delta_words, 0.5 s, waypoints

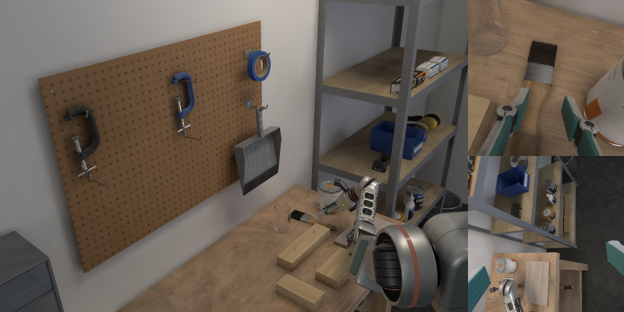R 926 525 1336, -5 73 68, 82 42 -40, 144. L 345 1114 1670, -57 70 43, 61 0 79, 45. Camera 1176, -2 44 90, 100 4 0

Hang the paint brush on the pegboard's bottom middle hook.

R right 0 open 1 L right 21 up 7 near 32 ccw 1
